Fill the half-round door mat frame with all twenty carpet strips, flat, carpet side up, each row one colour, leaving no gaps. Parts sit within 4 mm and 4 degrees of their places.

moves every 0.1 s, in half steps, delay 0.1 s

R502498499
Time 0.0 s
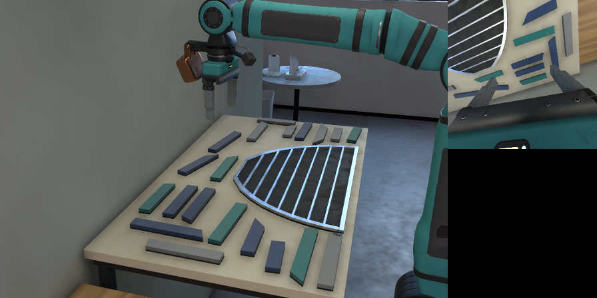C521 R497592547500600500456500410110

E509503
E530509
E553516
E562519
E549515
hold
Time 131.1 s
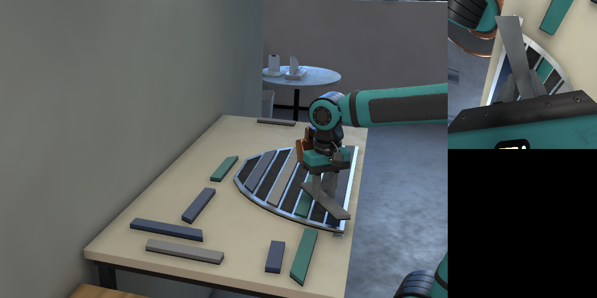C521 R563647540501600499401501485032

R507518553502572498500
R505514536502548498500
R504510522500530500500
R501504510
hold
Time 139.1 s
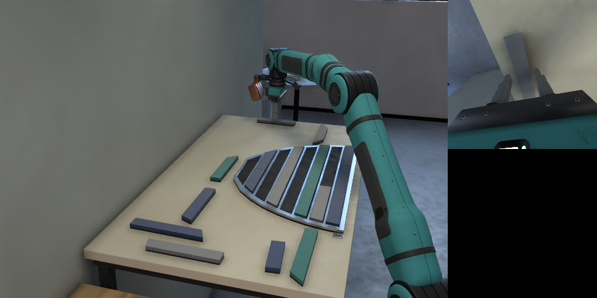C521 R552655727500600500466500406046

R501510497
R501510497
R501510497
R501506497
hold
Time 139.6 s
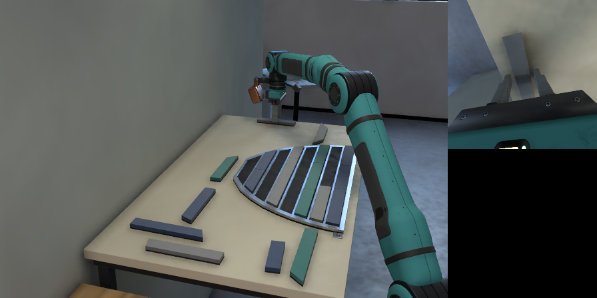C521 R552657727500600500466500406046

hold
R501498497501500502460
R499496498501500502460
R501496497500500500460
R501496497500500500490
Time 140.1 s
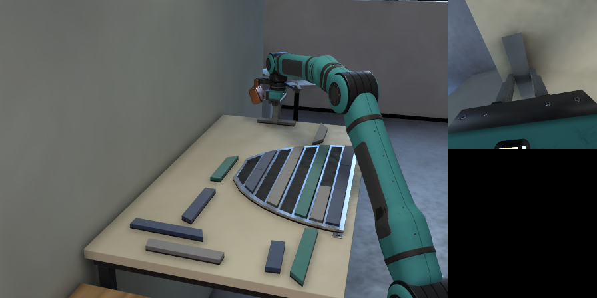C521 R552658727500600500466500406032

R501496497500500500490
R501496497500500500490
hold
hold
hold
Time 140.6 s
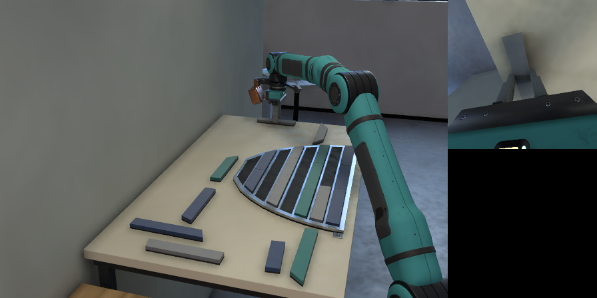C521 R553658727500600500466500406032

hold
R499478498
R501462496
R503448480500506500500
R509450454500514500500
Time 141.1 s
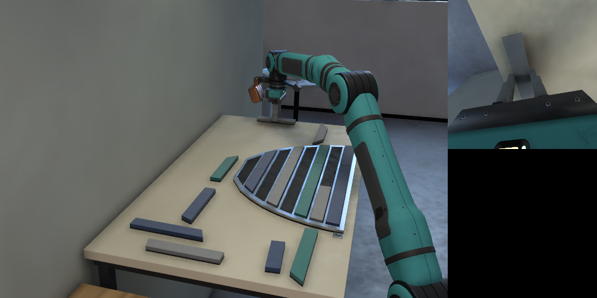C521 R552654726500600500466500406032

R516456415500528500500
R524464381502538499500
R528474358502546499500
R530482348500548500500
R528490345498550501500
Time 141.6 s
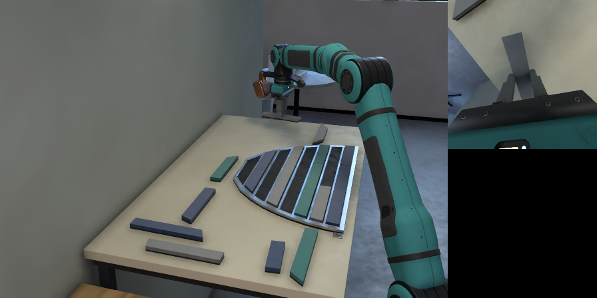C521 R557647704500600500444501417032

R529494344498550501500
R529496345500550500500
R531496346500548500500
R530496345500548500500
R529496346498550499500
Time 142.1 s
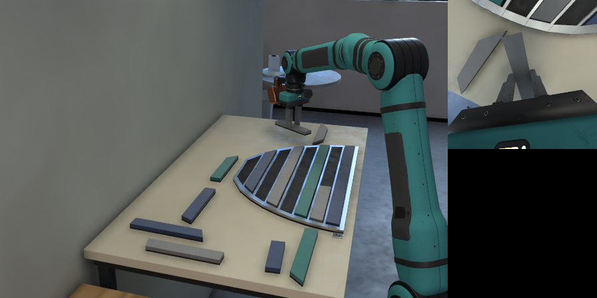C521 R563647670500600501417500445032

R528496346498550499500
R528496346498550499500
R530496346500548500500
R530496346500548500500
R530496345500550502500
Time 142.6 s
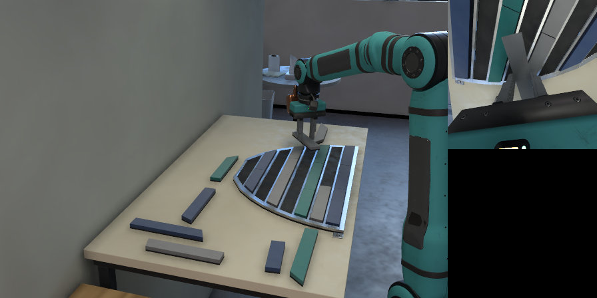C521 R570647636500600500402500481032

R528498347498550502500
R528504350498548500500
R528508358498546500500
R525512378498538500500
R519514400498530500500
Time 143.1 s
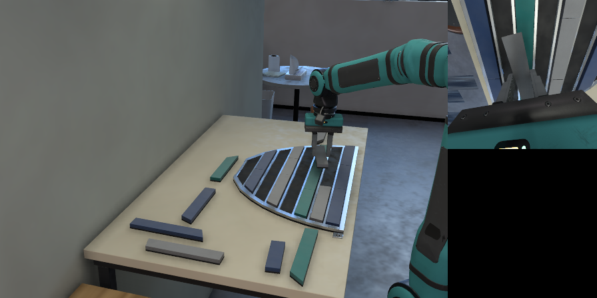C521 R576648603500600500402500518032

R512512434500520498500
R506508461499512498500
R503502482500506500500
hold
hold
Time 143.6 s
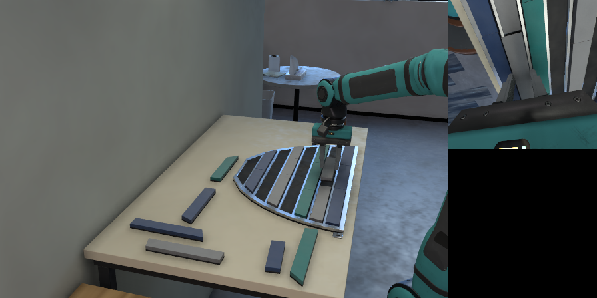C521 R578650591500600500405500531032

R502498499
hold
hold
hold
hold
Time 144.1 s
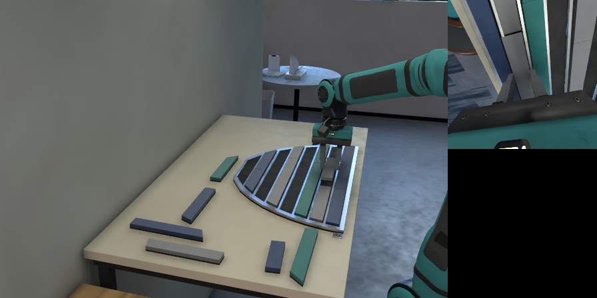C521 R578650592500600500405500531032

hold
R502500499
hold
hold
hold
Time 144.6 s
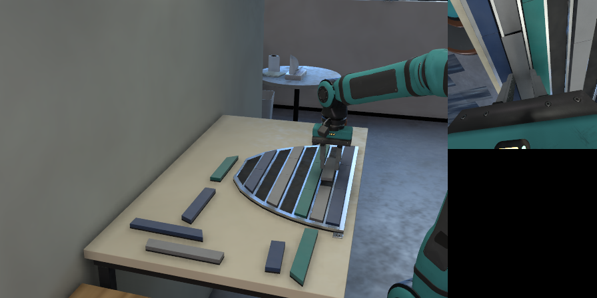C521 R578651592500600500405500531032

R499508498
R499518498499500498500
R499520496
R501514496
R500506494
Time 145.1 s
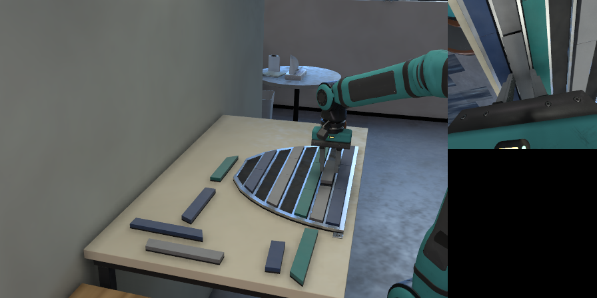C521 R578654591501600499405501531032

R500502494
R501502496
R501506497
R502508499
R500508500
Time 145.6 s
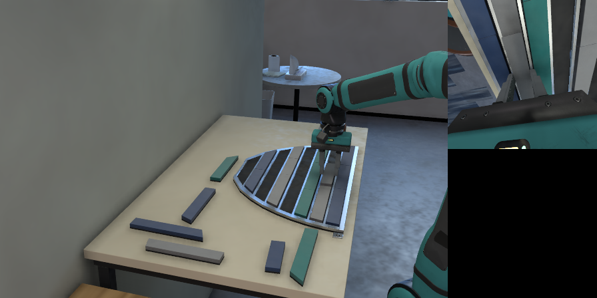C521 R578655591501600500405501531032

hold
R501504497
R501502497
hold
hold
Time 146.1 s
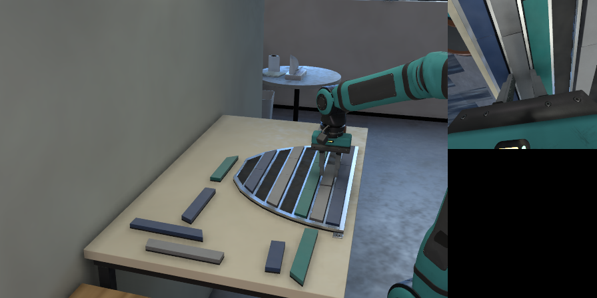C521 R578656591500600500405500531032

hold
hold
R501498497500500500500
hold
hold
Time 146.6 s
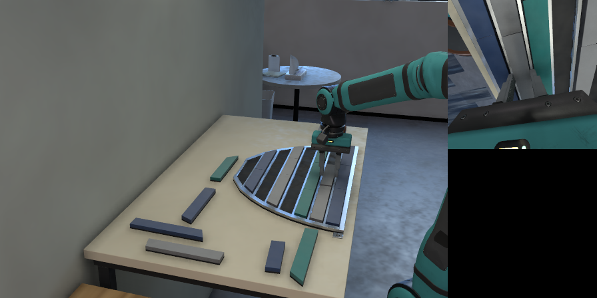C521 R578656591500600500405500531032

hold
R502498499500500500515
R502498499500500500507
hold
hold
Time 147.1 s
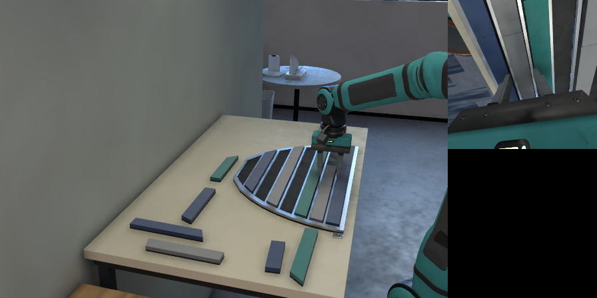C521 R578656591500600500405500531039

R499494498
R499482498
R496468493500498500507
R484458482500492500500
R461456462500482500500
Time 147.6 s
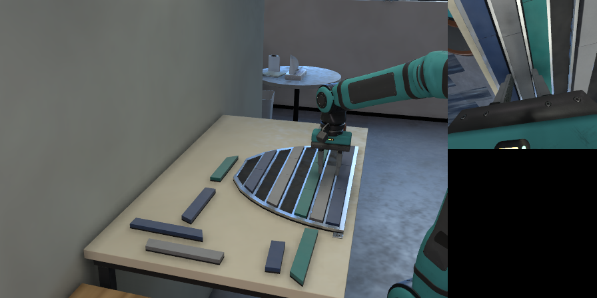C521 R577653590500600500405501530046

R431464433500470500500
R407472409500460500500
R393482395500452502500
R386488390498450502500
R385494389498450502500
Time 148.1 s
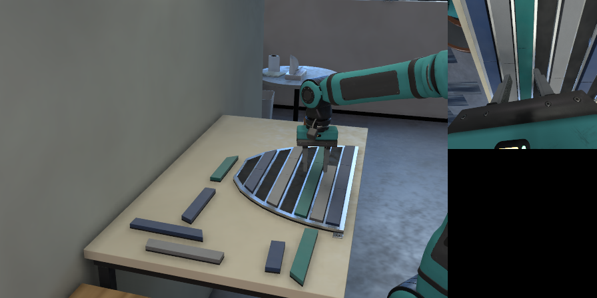C521 R559646574501600501400501504046

R384496390498450502500
R384498389498450502500
R384498389498448502500
R382498390498448501500
R382500390497450501500
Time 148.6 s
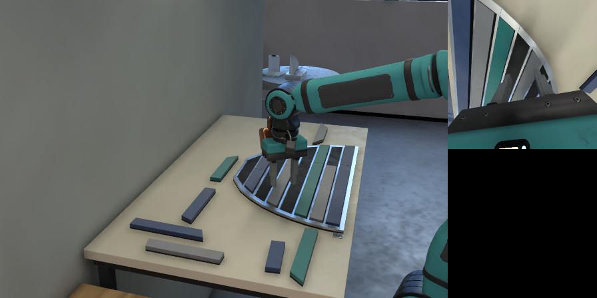C521 R534645549501600501406502465046

R384500388497450503500
R384500389498450504500
R383498388498450503500
R384500388499450502500
R383502387497448500500
